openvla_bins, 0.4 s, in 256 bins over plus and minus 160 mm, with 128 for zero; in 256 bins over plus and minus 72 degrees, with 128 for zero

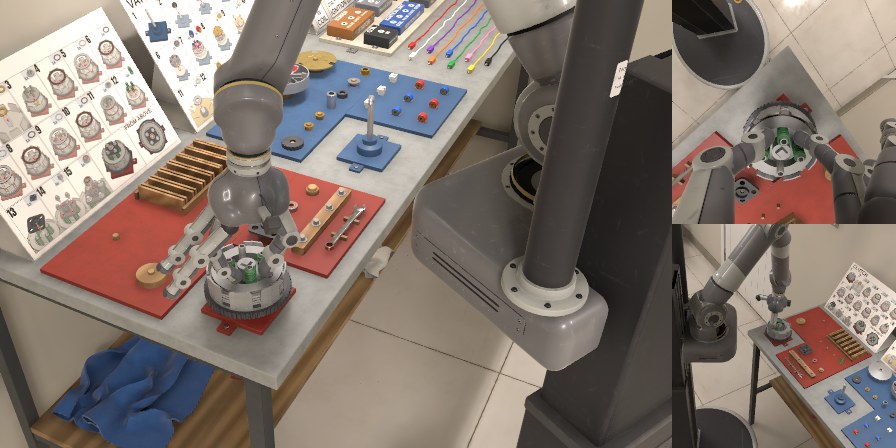R -127 64 1160, -5 81 58, -93 17 -33, 24, tips 0 -25 175, 30 122 159, 0 23 178, -30 119 162. Base. Camera 862, 1 -79 -61

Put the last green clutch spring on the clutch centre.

128 124 125 128 128 128 40 128 128 128 128 129 128 128 128 128 128 129 127 128 128 128
